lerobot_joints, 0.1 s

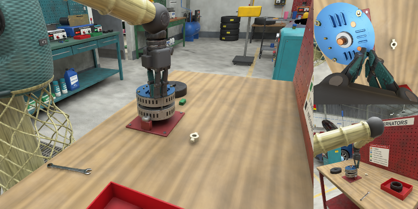R joints 117 48 52 105 -77 -69 8, 735 -269 149, 1 0 -100, 66 -75 1, 9. Torso joints 701. Camera 802 -954 424, -10 90 -42, 100 9 -4
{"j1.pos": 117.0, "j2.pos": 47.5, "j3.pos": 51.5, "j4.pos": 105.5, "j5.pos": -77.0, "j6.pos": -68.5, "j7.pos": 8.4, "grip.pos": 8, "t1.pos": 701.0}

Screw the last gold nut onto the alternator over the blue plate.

{"j1.pos": 115.8, "j2.pos": 47.9, "j3.pos": 52.9, "j4.pos": 104.8, "j5.pos": -77.5, "j6.pos": -69.7, "j7.pos": -12.9, "grip.pos": 22, "t1.pos": 701.2}
